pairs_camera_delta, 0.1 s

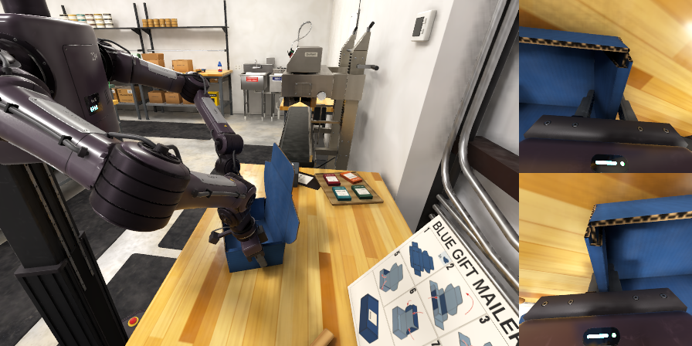R 8 258 741, 35 80 50, -20 -45 87, 9. L -46 150 942, 29 82 49, -21 -45 87, 40. Base. Camera 596, 0 -89 -46

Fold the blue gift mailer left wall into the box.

R: position x=+0 y=+2 z=+1 rotation rx=-0.2 ry=-0.5 rz=+0.2 grip=-9 | L: position x=+2 y=+6 z=+7 rotation rx=+0.7 ry=+1.2 rz=-2.5 grip=-4 | base forward=+0 left=+0 turn_left=+0.0
